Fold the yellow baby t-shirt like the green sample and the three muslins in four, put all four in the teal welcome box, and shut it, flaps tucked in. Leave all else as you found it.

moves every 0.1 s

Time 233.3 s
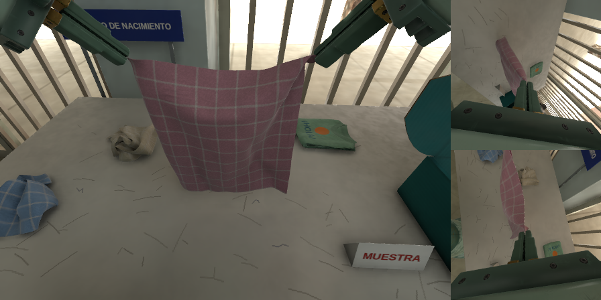C542 R530523321457581539506460591002e611499262 L464523325554575539533439572002e378509268 E503542

R501499527505501498500e492497507 L501499526507505505500
R501499527505501499500e491497507 L501498526507505505500
R501499526505500499500 L501499526507505504500
R501499526504500498500 L501499527508506504500
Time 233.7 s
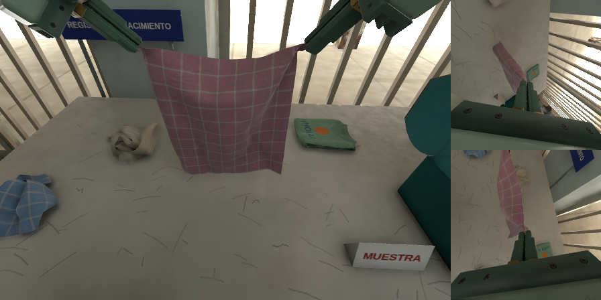C542 R530523333459580545506453588002e607498265 L465523337552575542543435563002e383509274 E503542

R501499526504501498500 L501499527508505505500
R501499527504501498500 L501499528506503504500
R502500529504501498500 L502499529505502503500
R502500532504502498500 L502500532505500503500
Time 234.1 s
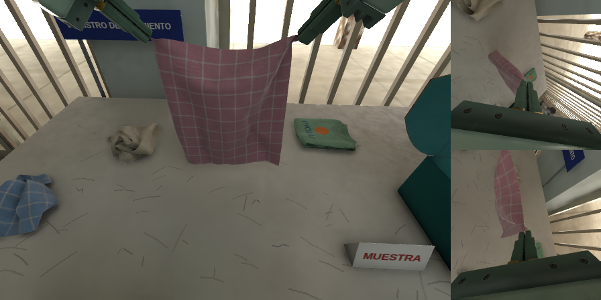C542 R531523345462579549505449586002e602499271 L465523350550574546551433554002e388509280 E503542

R502500533504502499500 L502501533505500502500
R502501534504501499500 L502501534505500502500
R502502534504501498500 L503501534505500502500
R502503533504501498500 L503501533505499503500
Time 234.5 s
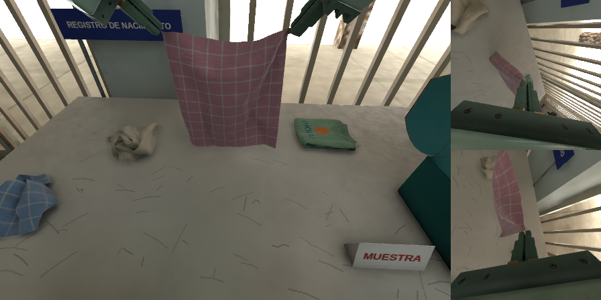C542 R532524360465577553505445583002e595500277 L466524365547573550553431549002e396510287 E503542

R501503530504502498500 L502502530505499503500
R501503525504502498500 L501503525505500502500
R501503519504501498500 L501502520505500502500
R501501511 L501501511
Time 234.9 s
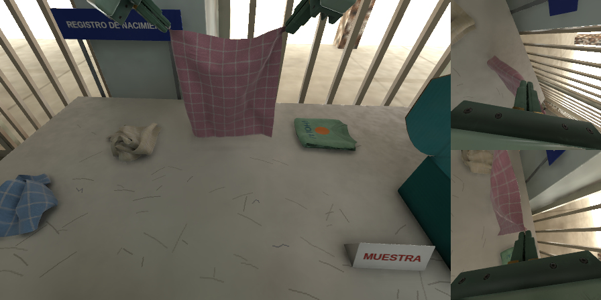C542 R533525372468575558505440580002e589502282 L467525376544571555556431545002e403512292 E503542

hold
hold
hold
hold
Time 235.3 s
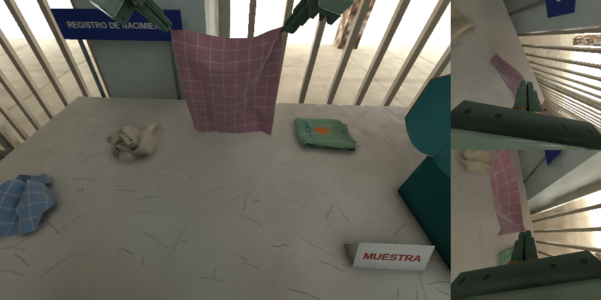C542 R533525373469575558505440580002e588503283 L467526377544571555556430545002e403512292 E503542

hold
hold
hold
hold
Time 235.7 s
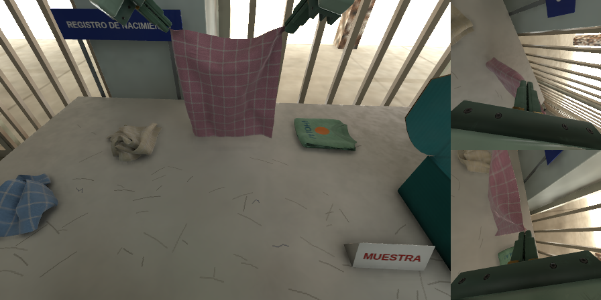C542 R533525373469575558505440580002e588503282 L467526377544571555556430545002e403512292 E503542

R500501501501501500500 L501501501502501501500
R500504502502501500500 L501504502503501502500
R499508497 L500508497502501502500e495500497
R499511490499500500500 L499511489500502502500
